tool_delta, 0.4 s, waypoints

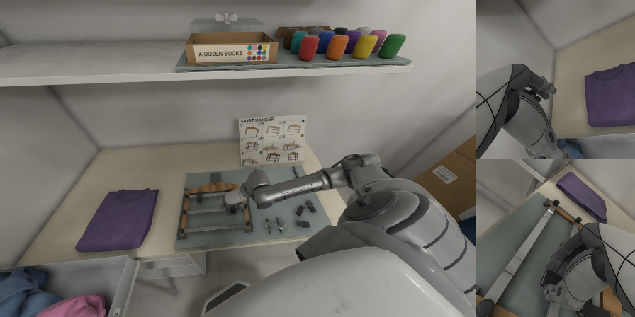R -24 718 347, -1 100 0, -100 -1 -9, 19, tips 16 32 134, 26 66 135, 7 67 135, -11 46 60. L -605 362 92, 0 100 0, 48 0 -88, 104, tips 9 10 133, 25 -112 135, 6 -113 135, -11 -113 131. Base. Head -29 46. Camera 1534, 0 72 70, 100 0 0

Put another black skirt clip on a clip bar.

R500500517500499502485t500520494i498489497m499491496r500500500 L500500500 B500500500
